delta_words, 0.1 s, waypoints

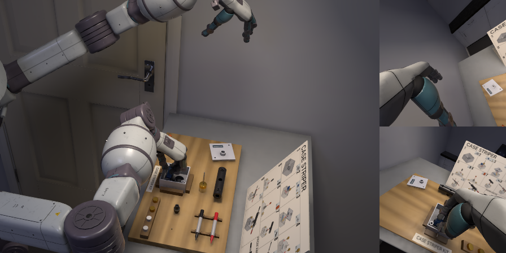R -3 1066 1101, -8 98 20, 98 11 -18, 6, tips 21 45 153, 33 71 155, 9 72 155. L 165 679 1332, -21 93 31, -97 -15 -21, 119, tips 21 14 152, 30 -130 154, 6 -130 154. Base. Camera 1157, 4 63 78, 100 -6 0

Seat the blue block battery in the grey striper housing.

R right 1 down 6 tipleft 1 open 5t500500500i502511503m500499500 L right 1 down 2 away 1 tipnear 1t500500500 B500500500
